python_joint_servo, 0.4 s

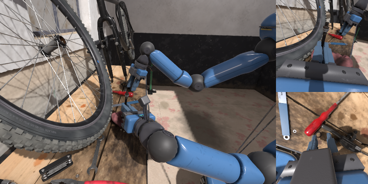R joints 2 53 75 0 -108 -43, 740 -236 43, 34 -1 -94, 62 -75 24, 29. L joints 5 35 78 77 -68 107, 737 72 85, 51 -86 -4, -85 -50 -17, 7. Torso joints 411. Camera 680 560 373, 3 -91 -41, -100 -4 3
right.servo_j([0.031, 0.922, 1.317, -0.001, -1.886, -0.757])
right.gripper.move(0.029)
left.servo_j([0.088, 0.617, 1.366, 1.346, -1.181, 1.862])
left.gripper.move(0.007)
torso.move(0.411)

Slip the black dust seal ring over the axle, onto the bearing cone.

right.servo_j([0.032, 1.006, 1.135, 0.001, -1.936, -0.756])
left.gripper.move(0.000)
